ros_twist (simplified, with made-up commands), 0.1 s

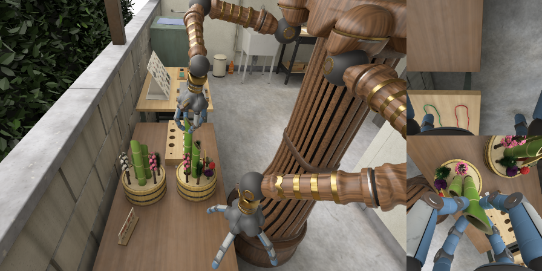R 591 92 412, 14 4 -99, 29 -96 0, 32, tips 0 -25 178, 25 0 178, -1 26 179, -27 0 178. L 429 518 227, 0 -1 -100, -73 -69 0, 195, tips 0 136 159, 138 0 162, 0 -138 162, -138 0 162. Base. Camera 633 910 1004, -11 -78 -62, -99 10 5

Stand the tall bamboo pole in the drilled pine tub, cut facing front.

right_twist: {linear: {x: -0.003, y: 0.002, z: -0.050}, angular: {x: 0.00, y: 0.00, z: 0.00}}
right_gripper: {position: 0.017}
right_thumb: {thumb_x: 0.000, thumb_y: 0.000, thumb_z: 0.000}
right_index: {index_x: 0.000, index_y: 0.000, index_z: 0.000}
right_middle: {middle_x: 0.000, middle_y: 0.000, middle_z: 0.000}
right_ring: {ring_x: 0.000, ring_y: 0.000, ring_z: 0.000}
left_twist: {linear: {x: 0.000, y: 0.000, z: 0.000}, angular: {x: 0.00, y: 0.00, z: 0.00}}
left_gripper: {position: 0.195}
left_thumb: {thumb_x: 0.000, thumb_y: 0.000, thumb_z: 0.000}
left_index: {index_x: 0.000, index_y: 0.000, index_z: 0.000}
left_middle: {middle_x: 0.000, middle_y: 0.000, middle_z: 0.000}
left_ring: {ring_x: 0.000, ring_y: 0.000, ring_z: 0.000}
cmd_vel: {linear: {x: 0.000, y: 0.000}, angular: {z: 0.00}}
